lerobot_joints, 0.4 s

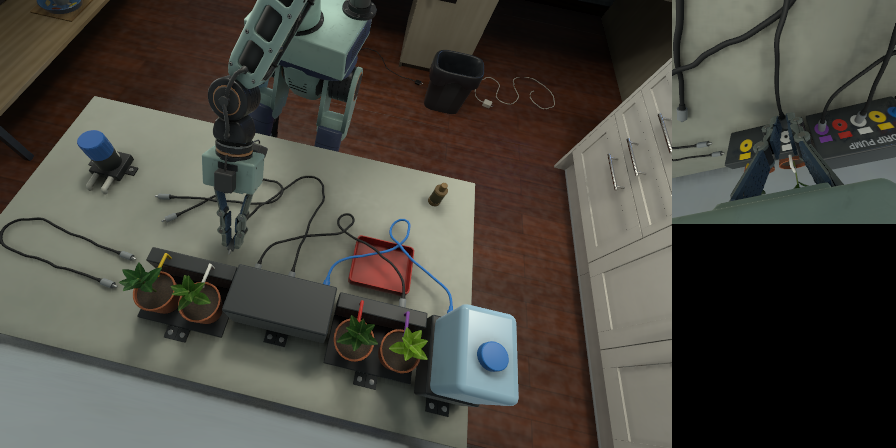R joints -51 47 -47 119 -69 -26 88, 581 114 59, 51 9 -86, -18 98 -1, 12. Torso joints 372. Base. Camera 790 371 703, -45 -10 -89, -37 93 8
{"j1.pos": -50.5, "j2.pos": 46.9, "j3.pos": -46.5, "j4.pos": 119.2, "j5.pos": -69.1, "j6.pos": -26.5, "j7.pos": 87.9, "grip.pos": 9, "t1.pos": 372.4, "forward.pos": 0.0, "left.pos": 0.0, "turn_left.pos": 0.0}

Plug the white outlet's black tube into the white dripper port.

{"j1.pos": -47.9, "j2.pos": 48.7, "j3.pos": -46.0, "j4.pos": 115.0, "j5.pos": -72.4, "j6.pos": -27.2, "j7.pos": 91.2, "grip.pos": 0, "t1.pos": 371.9, "forward.pos": 0.1, "left.pos": 0.0, "turn_left.pos": 0.0}
